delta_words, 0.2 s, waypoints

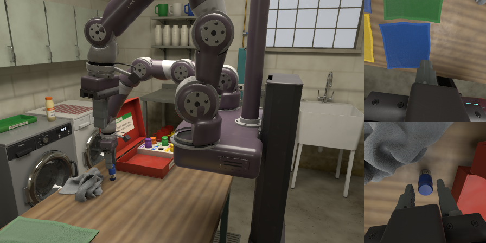R -321 541 1108, 1 100 0, 7 0 100, 43. L -210 205 656, -10 99 3, 33 1 95, 0. Base. Camera 623, 0 29 96, 100 -1 0

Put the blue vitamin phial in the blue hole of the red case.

R down 9 tipaway 0 L right 0 tipaway 0 open 1 B500500500
